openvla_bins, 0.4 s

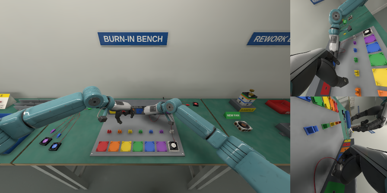R 23 115 663, -7 31 95, -100 -5 -6, 0, tips 20 39 105, 20 54 105, 6 43 74. L -104 124 534, 3 79 61, -82 37 -44, 34, tips 15 -13 124, 15 -80 126, 6 -44 74. Base. Head 0 37. Camera 517, 0 -80 -60

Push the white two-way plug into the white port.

126 132 123 128 128 128 0 129 133 125 129 124 125 128 128 126 128 128 128 128 128 128 88 128 128 128 128 128 128 128 128 128 128 128 128 128 128
